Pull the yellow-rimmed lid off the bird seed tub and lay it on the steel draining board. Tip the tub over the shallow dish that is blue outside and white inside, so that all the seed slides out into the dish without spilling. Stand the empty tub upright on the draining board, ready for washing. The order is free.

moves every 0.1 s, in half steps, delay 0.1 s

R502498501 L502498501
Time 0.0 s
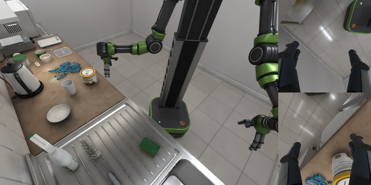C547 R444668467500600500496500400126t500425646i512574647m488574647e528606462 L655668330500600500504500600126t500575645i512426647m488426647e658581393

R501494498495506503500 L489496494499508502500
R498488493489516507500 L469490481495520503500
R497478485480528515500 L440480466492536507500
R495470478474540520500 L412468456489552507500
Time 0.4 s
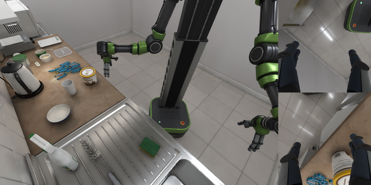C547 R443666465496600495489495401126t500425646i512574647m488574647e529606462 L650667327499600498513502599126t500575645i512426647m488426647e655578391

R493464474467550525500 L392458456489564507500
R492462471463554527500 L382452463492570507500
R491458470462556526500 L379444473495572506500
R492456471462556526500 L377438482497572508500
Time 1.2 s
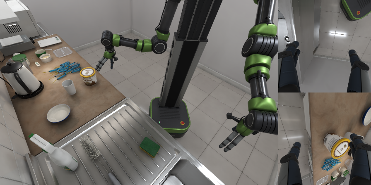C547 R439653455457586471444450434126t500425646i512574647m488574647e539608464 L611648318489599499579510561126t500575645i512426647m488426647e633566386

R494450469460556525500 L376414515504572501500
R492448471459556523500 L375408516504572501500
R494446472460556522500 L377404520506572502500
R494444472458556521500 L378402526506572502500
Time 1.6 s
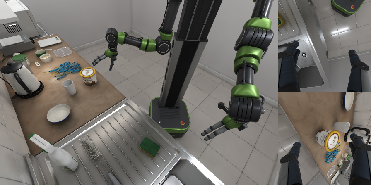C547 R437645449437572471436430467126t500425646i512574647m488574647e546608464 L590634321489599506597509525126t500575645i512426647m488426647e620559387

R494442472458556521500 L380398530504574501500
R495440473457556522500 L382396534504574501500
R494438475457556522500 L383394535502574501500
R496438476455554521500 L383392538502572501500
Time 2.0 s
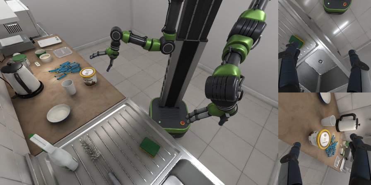C547 R435635445421557479441420505126t500425646i512574647m488574647e553608465 L570618325493599513598509484126t500575645i512426647m488426647e609551390

R495436478455554521500 L385392539500572503500
R495436478454554520500 L387392543500572503500
R495434481454552520500 L390392546500572503500
R495432483452552518500 L394392547498572503500
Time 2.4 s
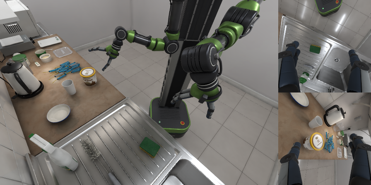C547 R433624441410544492457420541126t500425646i512574647m488574647e559608466 L551600331497599515583511446126t500575645i512426647m488426647e598543395

R496434486452552518500 L396394548496572505500
R497432488451550517500 L400398549496572505500
R496432489450550519500 L403398549493572505500
R496432492450548519500 L406400548493572505500
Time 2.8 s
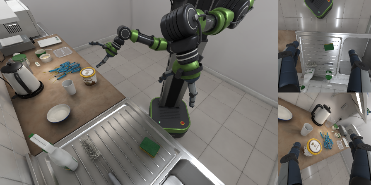C547 R432613439407535508481432571126t500425646i512574647m488574647e561608467 L534584339501599514555511417126t500575645i512426647m488426647e590536401

R498432493448546520500 L409402551493572505500
R498432496447546522500 L411402552492572507500
R497432498447544522500 L415404553492572507500
R494432501444544522500 L418404552492572507500
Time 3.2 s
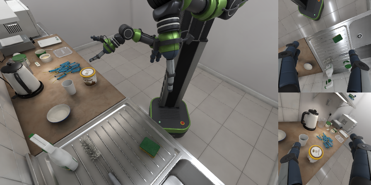C547 R431603438407529524509455589126t500425646i512574647m488574647e561608469 L519568346503600509516508402126t500575645i512426647m488426647e584530407

R495432503444542522500 L420404554489572507500
R496432505444540522500 L421404555489572507500
R496438505448534520500 L432414551489564507500
R498450506458526518500 L447428545492552507500
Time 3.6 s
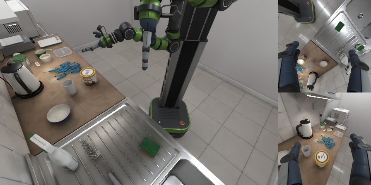C547 R430592439411528536534486593126t500425646i512574647m488574647e558608468 L506553354502600502476503403126t500575645i512426647m488426647e580524412

R499466504472518513500 L467450532495534506500
hold
hold
R503496502
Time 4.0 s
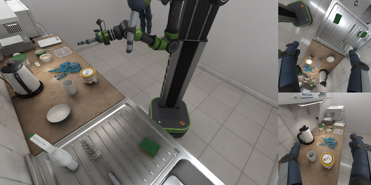C547 R430588439413527540541500591126t500425646i512574647m488574647e557608468 L501547358500600500462500407126t500575645i512426647m488426647e578522414

hold
hold
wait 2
R503498505 L506498505
R505498507 L508496506
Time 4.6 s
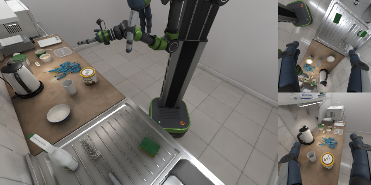C547 R430588440413527540542500591126t500425646i512574647m488574647e557608468 L501547358500600500462500407126t500575645i512426647m488426647e578522414

hold
hold
hold
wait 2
R503502502 L505502504
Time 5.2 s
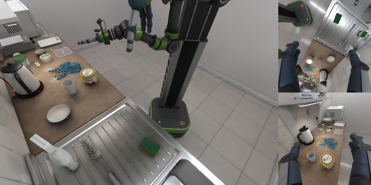C547 R430588440412527540541500591126t500425646i512574647m488574647e557608468 L501547358500600500462500407126t500575645i512426647m488426647e578523414

R503508502e497512498 L505510504e500508500
R503520502e497524498 L505520504e500518500
R503530502e494536498 L505530504e500528500
R502538501e494544498 L503538502e500536500
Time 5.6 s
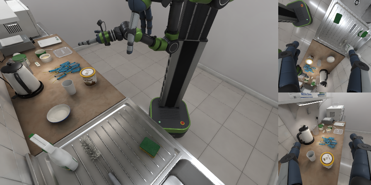C547 R430591440413527540542500591126t500425646i512574647m488574647e557611468 L501550358500600500462500407126t500575645i512426647m488426647e579526414

R502548501e497550498 L503548502e500546500
R503558502e500554500 L503558502e500554500
R503566502e502556501 L505566504e500562500
R503566502e502556501 L505566504e500562500
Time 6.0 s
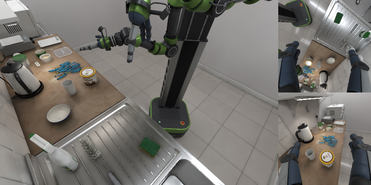C547 R430600440413527540542500591126t500425646i512574647m488574647e558619468 L501559358500600500462500407126t500575645i512426647m488426647e579535414

R503560502e500556500 L505560504e500556500
R503554502e498556499 L505554504e500552500
R503552502e497556498 L503554502e500550500
R503554502e497556498 L503554502e500550500
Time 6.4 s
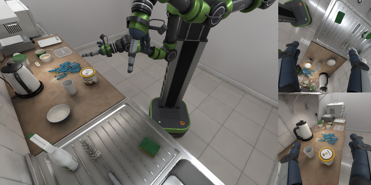C547 R430610440412527540541500591126t500425646i512574647m488574647e558628468 L501569358500600500462500407126t500575645i512426647m488426647e579545414

R502556501e497556498 L503556502e500552500
R502554501e497556498 L505552504e500550500
R502552501e497556498 L505552504e500550500
R503552502e497556498 L505552504e500550500
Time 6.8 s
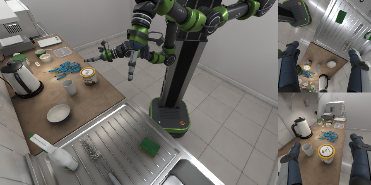C547 R430619440412527540541500591126t500425646i512574647m488574647e558637468 L501578358500600500462500407126t500575645i512426647m488426647e579554414

R503552502e497556498 L503552502e500550500
R502554504e498556499 L503556502e500552500
R502554504e497556498 L503554502e500550500
R503552502e497556498 L503552502e500550500
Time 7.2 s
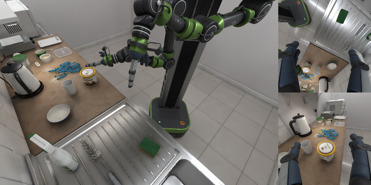C547 R430628440412527540541500591126t500425646i512574647m488574647e558647468 L501587358500600500462500407126t500575645i512426647m488426647e579563414

R503554502e497556498 L503554502e500550500
R502552501e497556498 L503552502e500550500
R502554501e497556498 L505554504e500552500
R502554501e498556499 L505554504e500552500
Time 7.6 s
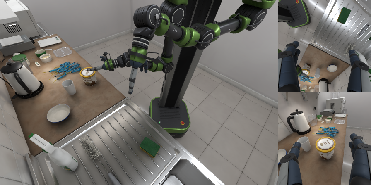C547 R430637440412527540541500591126t500425646i512574647m488574647e558656468 L501596358500600500462500407126t500575645i512426647m488426647e579572414

R503552502e498556499 L502552504e500550500
R503552502e498556499 L502552504e500550500
R503552502e497556498 L503552502e500550500
R502554501e498556499 L503554502e500552500
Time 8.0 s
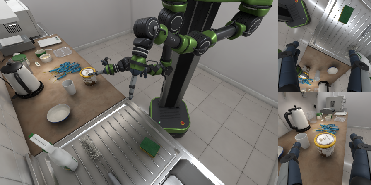C547 R430646440412527540541500591126t500425646i512574647m488574647e558665468 L501605358500600500462500407126t500575645i512426647m488426647e579581414

R502552501e497556498 L503552502e500550500
R502554501e498556499 L503556502e500552500
R503554502e498556499 L503554502e500552500
R503554502e498556499 L503554502e500552500
